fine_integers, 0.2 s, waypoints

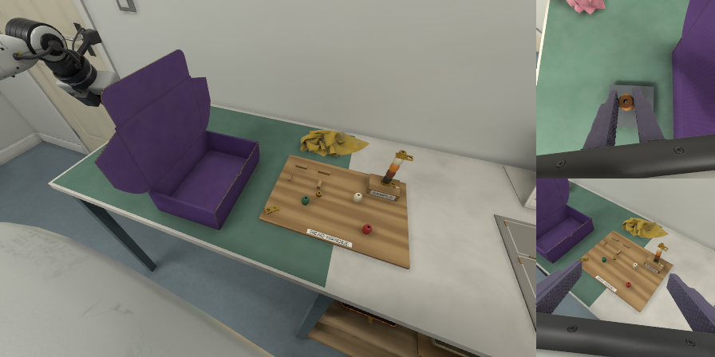R 396 -168 428, 57 52 -63, 61 -78 -9, 128. L 473 641 205, 45 13 -88, 28 -96 0, 22. Base. Head 27 47. Camera 141 36 557, 61 31 -73, 45 -89 0
39632,-16798,42783,-24348,-7783,-10967,12800,47294,64067,20463,-29521,-4292,-7310,2219,0,0,0,4699,8200

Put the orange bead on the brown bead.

39652,-16806,42773,-24351,-7782,-10967,12800,47256,64133,19363,-29327,-4919,-7262,1,1,-3,-4,4678,8199
